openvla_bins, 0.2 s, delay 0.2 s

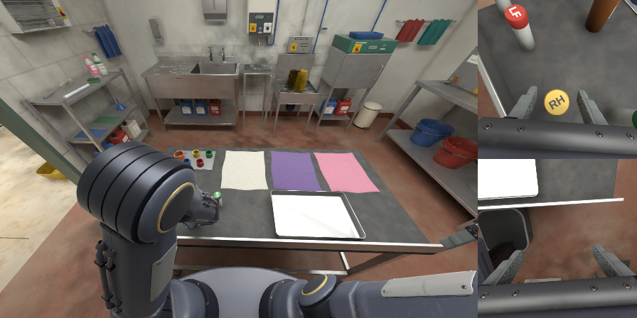R 566 204 384, 0 71 70, 100 0 0, 110. L -194 233 658, -45 36 82, 60 -56 57, 62. Base. Head 0 45. Camera 709, 0 -71 -70

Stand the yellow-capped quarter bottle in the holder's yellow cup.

128 128 128 128 128 128 255 128 128 128 128 128 128 123 128 128 128 128 128
